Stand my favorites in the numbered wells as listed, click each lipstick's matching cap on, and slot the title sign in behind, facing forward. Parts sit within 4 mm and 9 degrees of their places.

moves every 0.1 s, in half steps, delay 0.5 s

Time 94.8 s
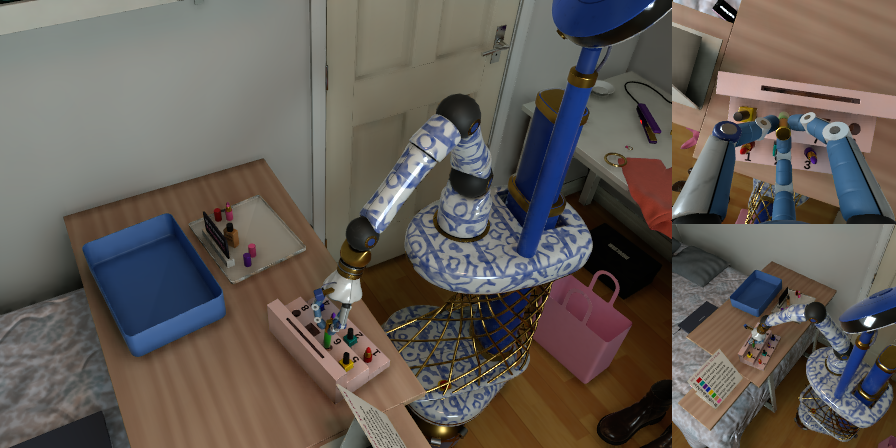C544 R499797473473591470468521592011t500485645i512506646m489506645e567690532

hold
R500502500504500495500
R499502498510500493500
R499504498512498492500
R499504498509500491500
R498508501t501512494i490490493m507494496
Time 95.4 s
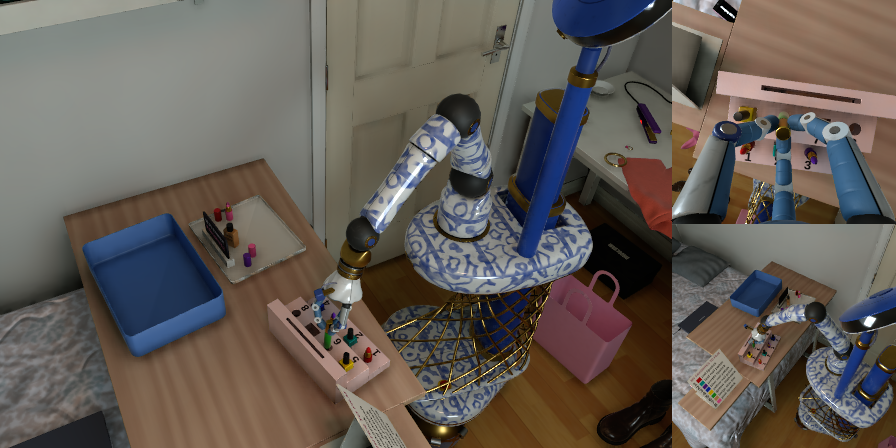C544 R500797473473591470468521592011t500485645i512506646m489506645e567690533

R500510500502500499500
R502514499
R500516500
hold
R501502502
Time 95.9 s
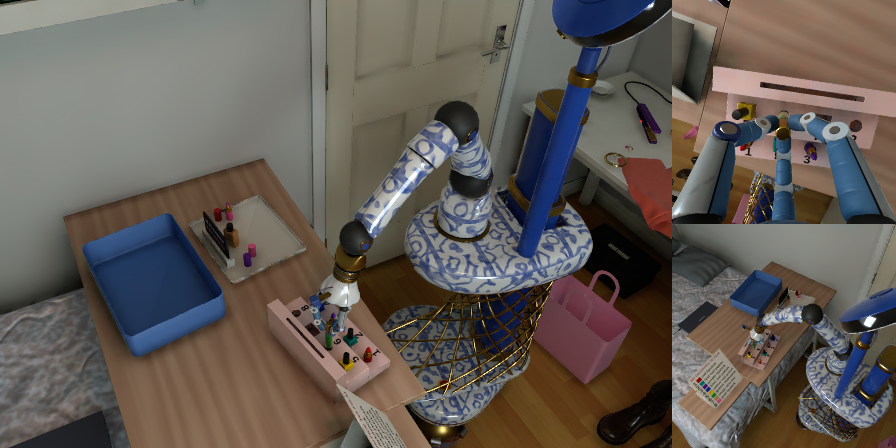C544 R499799473479595476469516594011t500485645i512506646m489506645e566692529

hold
hold
R499506498
R499514498
R498518501
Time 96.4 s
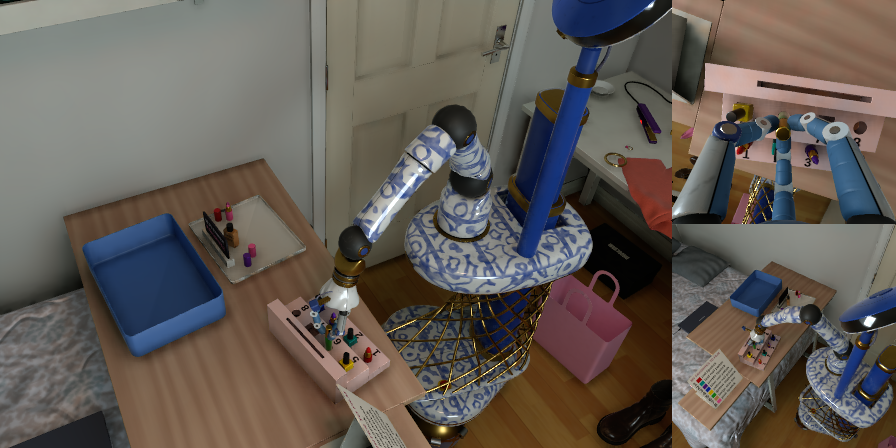C544 R499802473479595477469516594011t500485645i512506646m489506645e565694528

R500516500
hold
R500502500
hold
hold
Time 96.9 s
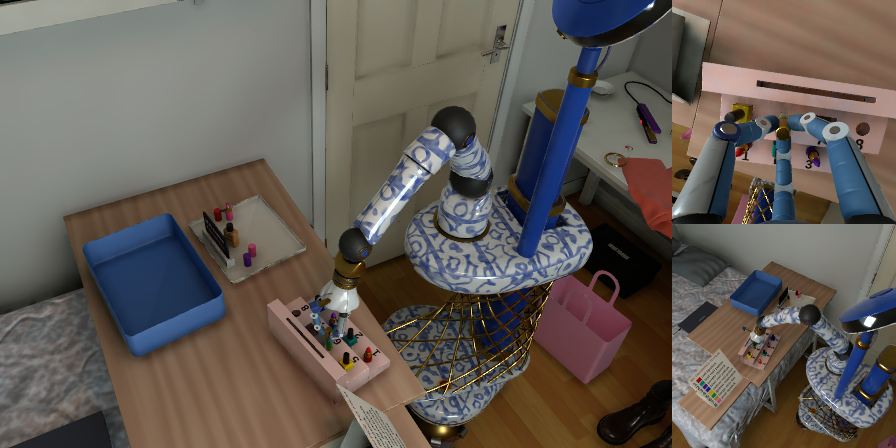C544 R499804473479595477469516594011t500485645i512506646m489506645e564694527

Rt501509495i492492495m505496497
Rt500503498i497497498m502499499
Rt500499500i501500500m499500500
Rt500499500i501501500m499501500
Rt500499500i502501500m498501500
Rt500498500m498501500
hold
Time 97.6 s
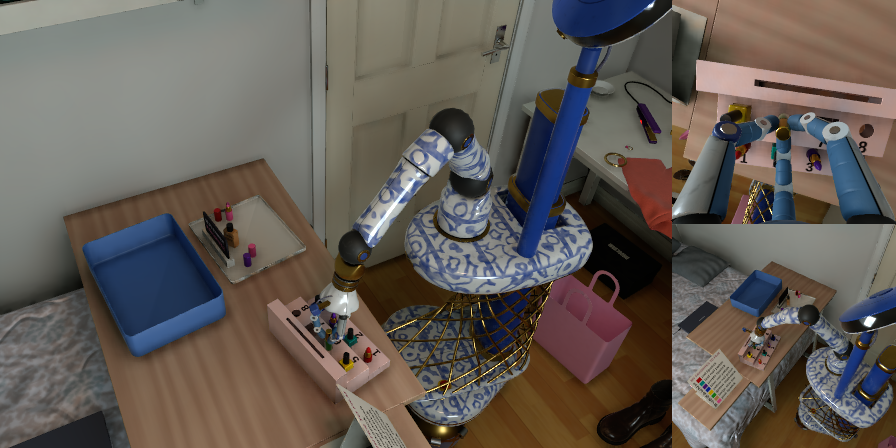C544 R499805473479595477469516594012t500485645i512506646m488506645e563695526

Rt500499500i502501500m498501500
Rt500499500i502502500m497502500
Rt500499501m497502501
Ri502501501
Rt500499501
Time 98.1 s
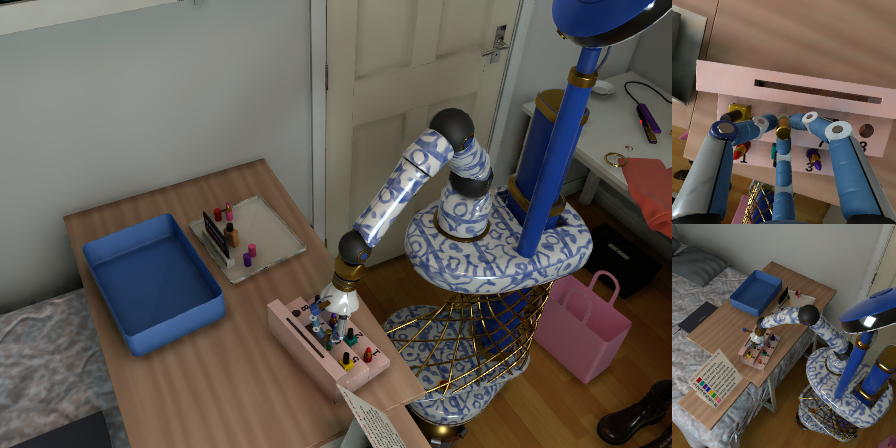C544 R499805473479595477469516594018t500482646i515508646m486508645e563695526

hold
R500498500
R500486500
R500470500
R501444502
R495422507t500497500i502502500m498502500
R480424531496500505500t500494500i504503500m495503500
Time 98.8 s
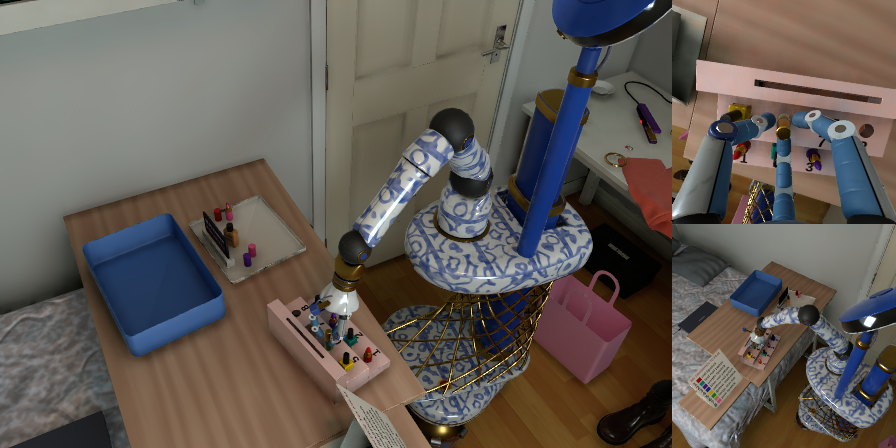C544 R499805473479595477469516594023t500480647i518510647m483510646e563695526

R462442558491502509500t500495500
R451472579488502511500
R444496588486502512500
R440508592487502514500
R438510593487502514500
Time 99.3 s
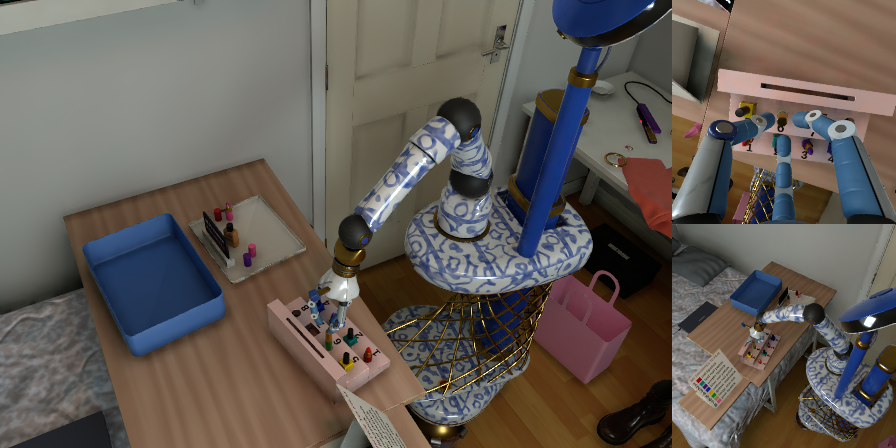C544 R498792474478595476469516594026t500479647i518510647m482510646e567691530

R440508592487502514500
R441508594490502512500
R440508592493502508500
R440510592494502505500
R440508592497502504500
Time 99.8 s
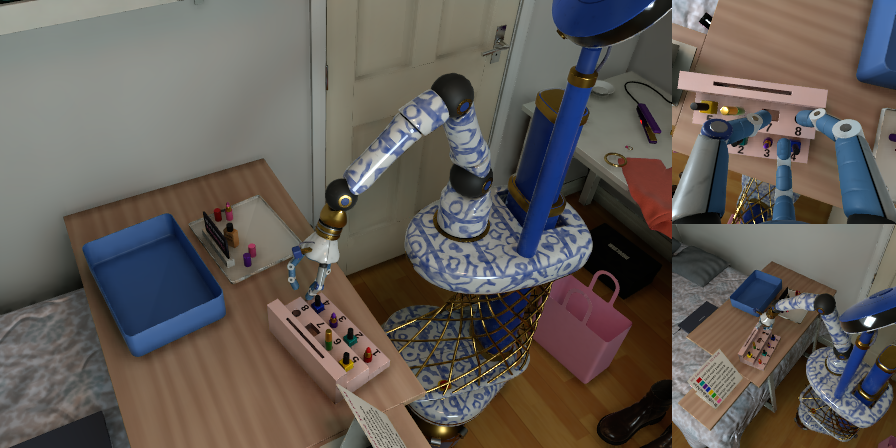C544 R484787495467588466468524592034t500475647i522512647m478513646e565685546

R440508592500502500500
R439508590503502496500
R439508590506502495500
R440506588510504493500
R438506589512504489500
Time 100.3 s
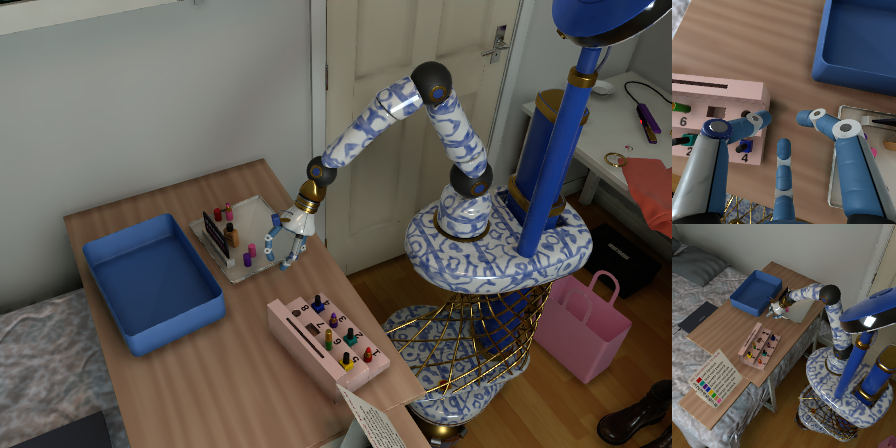C544 R467790520460582459468529590034t500475647i522513647m478513646e555686560

R438506589515502485500
R439508590517502485500
R438508589515504485500
R439510586515504485500
R447522575514502488500
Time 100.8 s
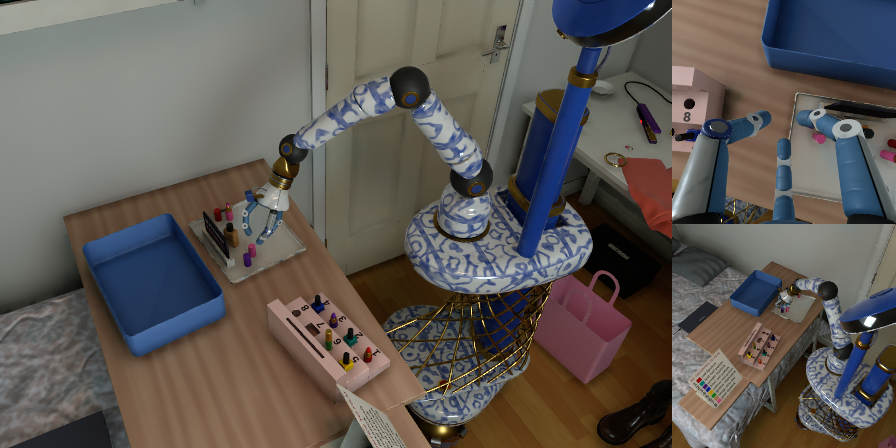C544 R452792542463585463471527592034t500475647i522513647m478513646e543693565

R458534558511500490500
R475536535506500495500
R489530513
R498516501
hold
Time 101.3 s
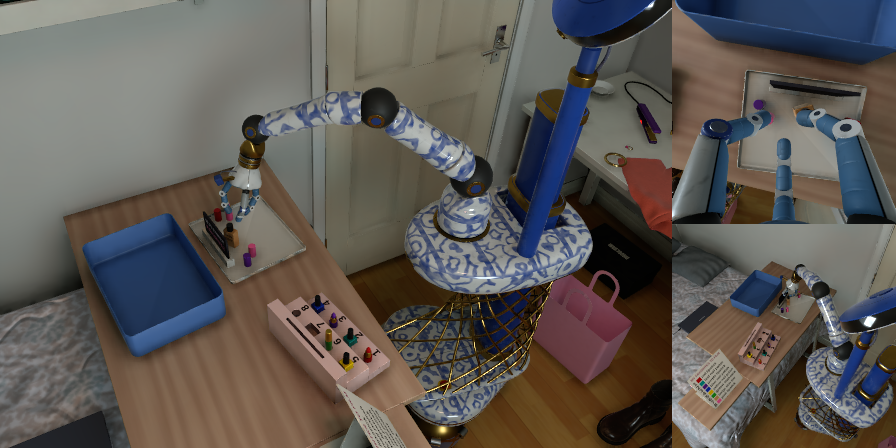C544 R435794566475594476476518596034t500475647i522513647m478513646e526708567

hold
hold
hold
R498510496
R495522496t500502500i499499500m501499500
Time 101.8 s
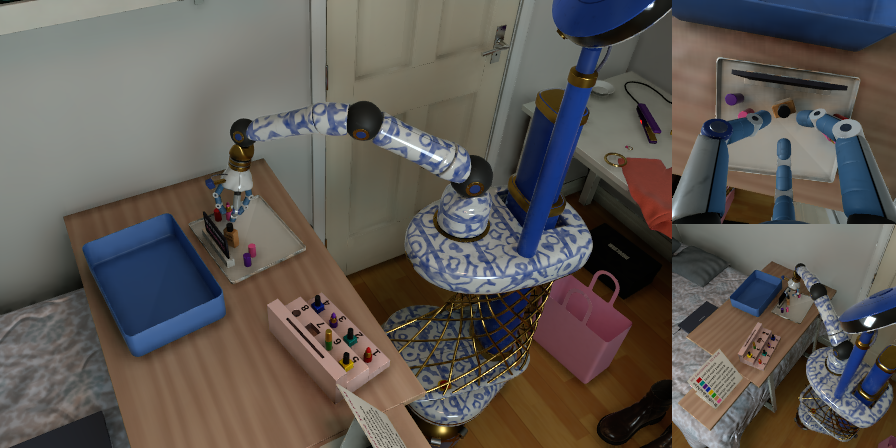C544 R429802575480596481477514596034t500475647i522513647m478513646e518719570

R492534493t500504499i495497498m504498499
R492540493t500503500i498499500m501499500
R492538493t500502499i497499499m502499499
R495528494t500505498i493496497m506496497
R498514496t500501500i499499500m501500500
R500504500t500504499i495497498m505497499
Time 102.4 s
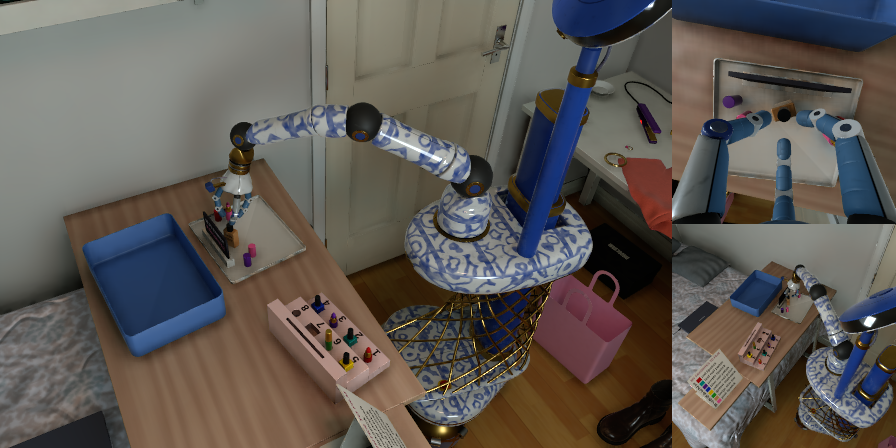C544 R429805574480596481477514596033t500476647i521512647m478512646e518720570

Rt500507498i492496497m508496497
Rt500501501i500500502m501500502
Rt500497501i504502502m496502502
Rt500501500i499499500m502499500
Rt500508497i490494495m510494495
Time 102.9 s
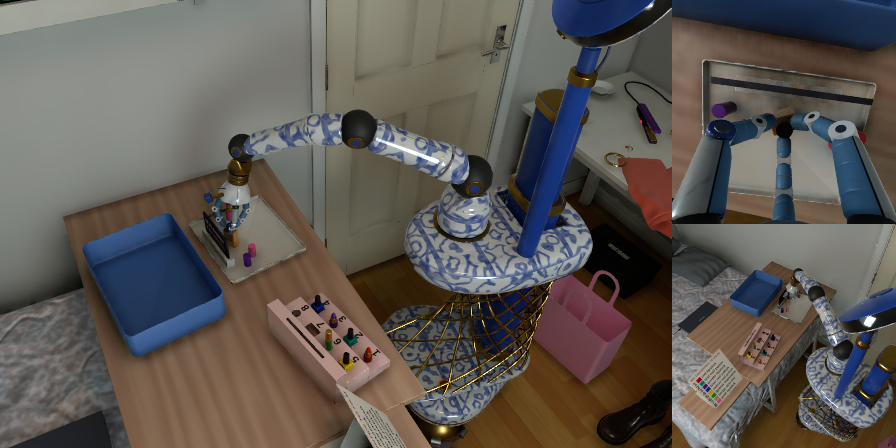C544 R427813573480596481477514596022t500480646i516509645m483510645e515725569

R500500500t500512495i485492492m515491492
hold
Rm512493494
Ri489493494
hold
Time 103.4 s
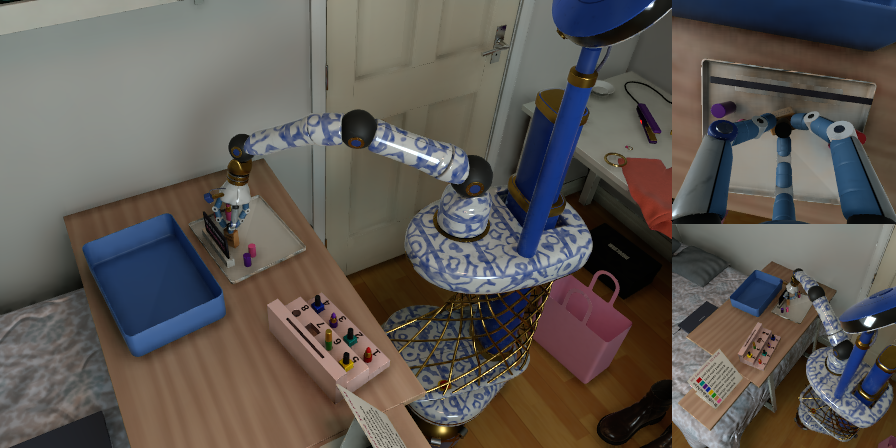C544 R427813573480596481477514596019t500482646i515508646m485509646e515725569

hold
hold
hold
R500486500
R502470499
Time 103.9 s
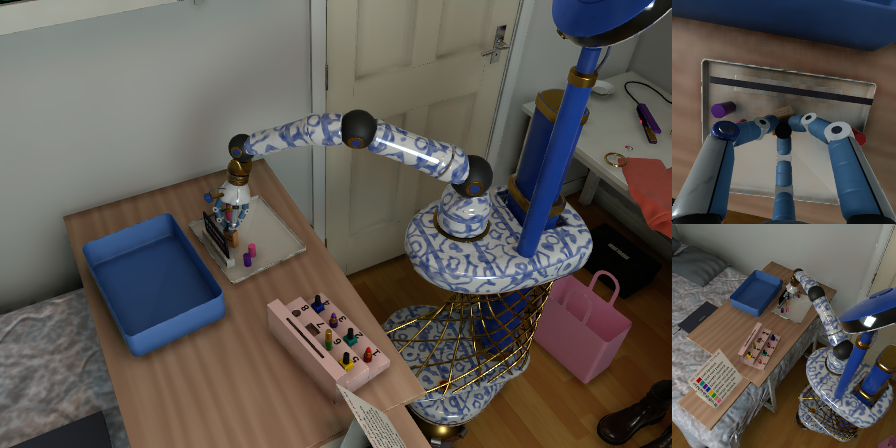C544 R427813573480596481477514596014t500484645i512507645m487508645e515725569

R508444489499502503500
R518428475497504504500
R539440448495506507500
R554464427492508511500
R564480415490510512500
R565488412489510513500
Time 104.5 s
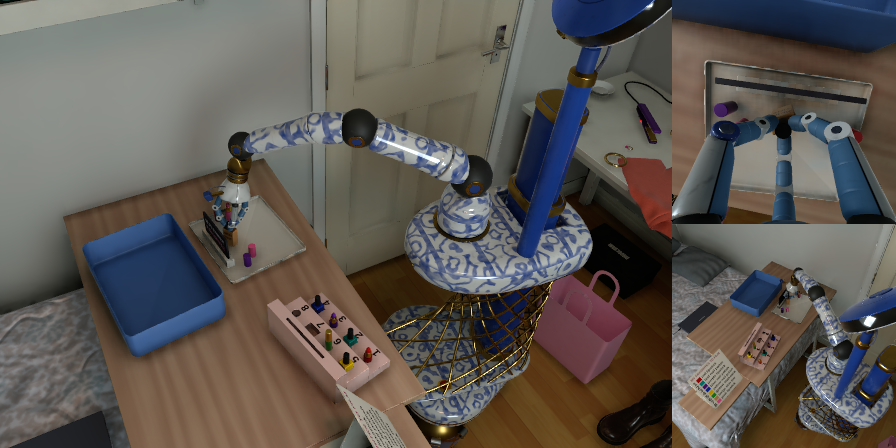C544 R427810573480596481477514596014t500484645i512507645m487508645e516724569

R564490411490510512500
R566490410491510509500
R566490410492510506500
R565490412496510505500
R562490411498510501500
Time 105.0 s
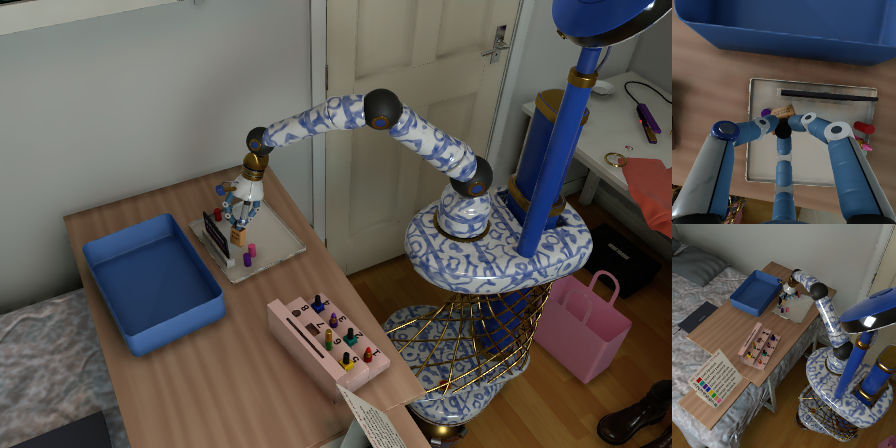C544 R438797558470593478482518597014t500484645i512507645m487508645e530704562

R562490411498510496500
R564490411501510493500
R562490411503510489500
R561490410507510487500
R561490410508510485500
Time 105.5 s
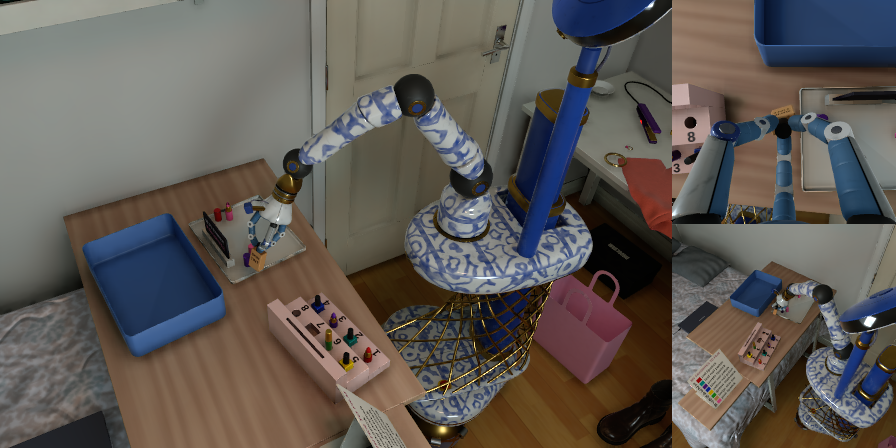C544 R456795534460588475490523597014t500484645i512507645m487508645e547692555

R562488407509510482500
R560490411509510482500
R555502420508508485500i489494494m511492493
R547512430507508487500
R528522458504504491500
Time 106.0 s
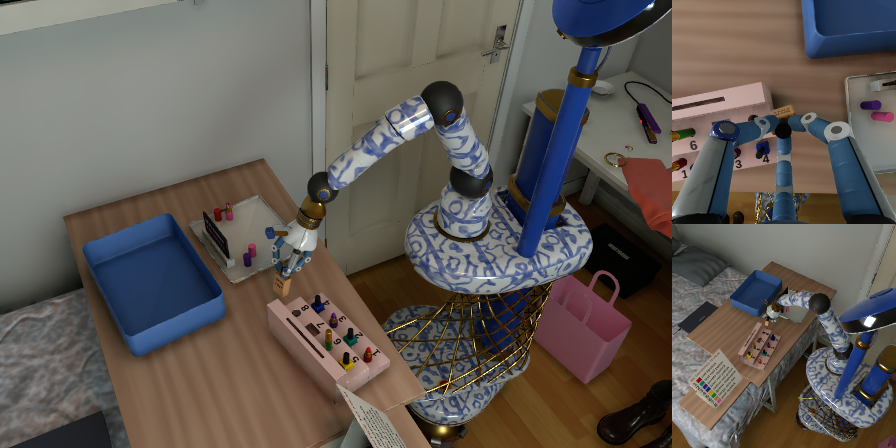C544 R473792510463591480501522598014t500484645i512507645m487508645e560689541

R511526486
R502518499
hold
hold
hold
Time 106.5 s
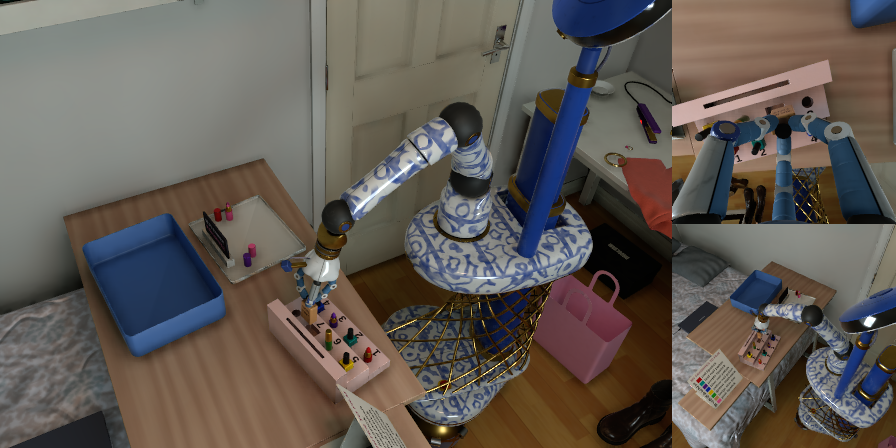C544 R488792489475596489511514598014t500484645i512507645m487508645e568693527

hold
hold
hold
R496502500501500497500
R491506500500500496500
R491510500500500496500
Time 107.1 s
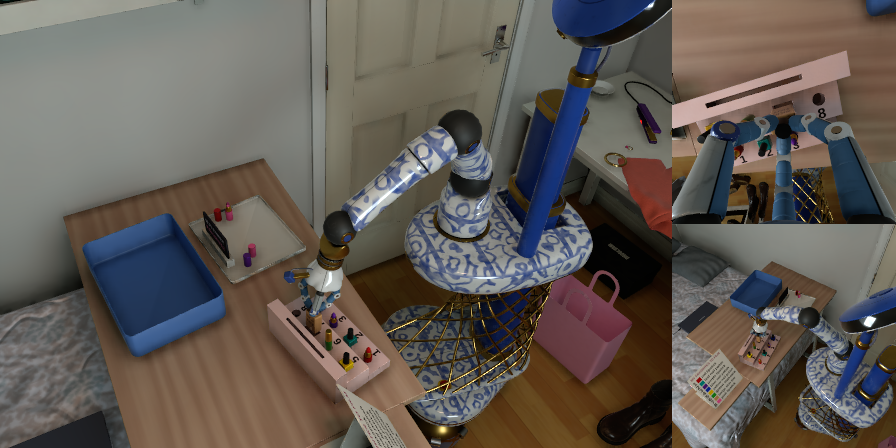C544 R490796486477597491512512599014t500484645i512507645m487507645e567695524

R497512499
R500514500
R500514500
R501510502
hold
R500498500
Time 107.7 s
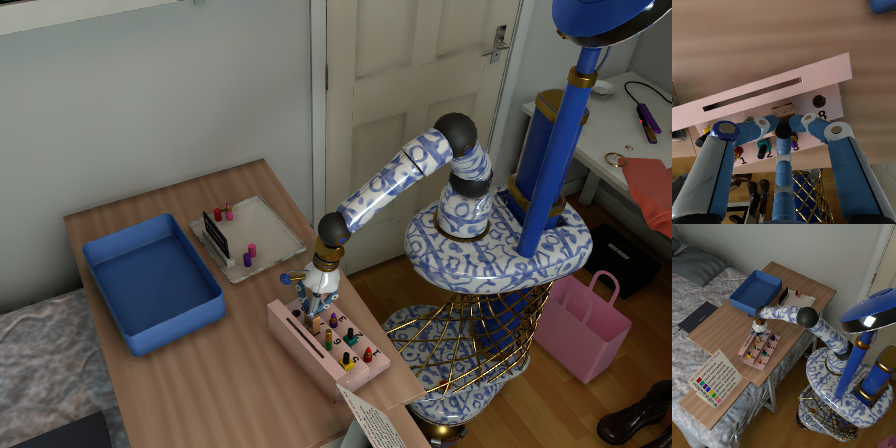C544 R489798485480598491513512599014t500484645i512507645m487507645e565696524

hold
R500500500
R500506500
R500512500
R500516500
